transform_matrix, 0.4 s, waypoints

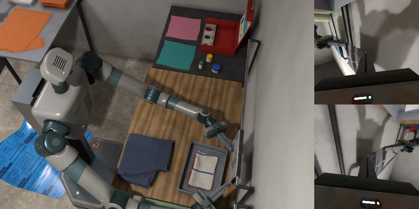R 889 -171 1027, 64 76 11, -77 63 9, 2. L 896 32 1020, 64 -75 16, 77 63 -14, 2. Base. Camera 686 -666 2436, -14 53 -84, 97 22 -2
right matrix: -0.001 -0.769 0.639 0.889 0.142 0.633 0.761 -0.171 -0.990 0.092 0.108 1.027; gripper: 0.002
left matrix: -0.001 0.767 0.641 0.896 -0.212 0.627 -0.750 0.032 -0.977 -0.137 0.161 1.020; gripper: 0.002
base: 0.000 0.000 0.000

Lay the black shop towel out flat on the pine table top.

right matrix: -0.290 -0.484 0.826 0.766 0.214 0.808 0.549 -0.168 -0.933 0.335 -0.131 1.077; gripper: 0.004
left matrix: -0.280 0.461 0.842 0.767 -0.288 0.797 -0.532 0.030 -0.916 -0.391 -0.091 1.079; gripper: 0.005
